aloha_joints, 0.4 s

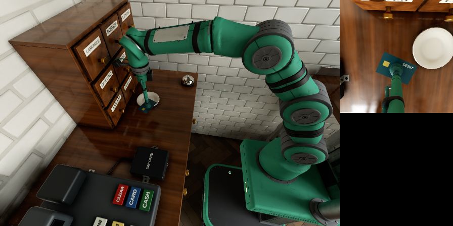R joints 11 28 9 67 -27 91 130, 671 -122 83, -1 0 -100, 20 -98 -1, 0. Torso joints 531. Camera 456 354 634, 14 -63 -76, -98 -19 -2
[0.200, 0.491, 0.152, 1.170, -0.469, 1.592, 2.272, 0.00, 0.531]

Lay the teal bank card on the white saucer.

[0.317, 0.665, 0.101, 0.984, -0.507, 1.667, 2.268, 0.00, 0.531]
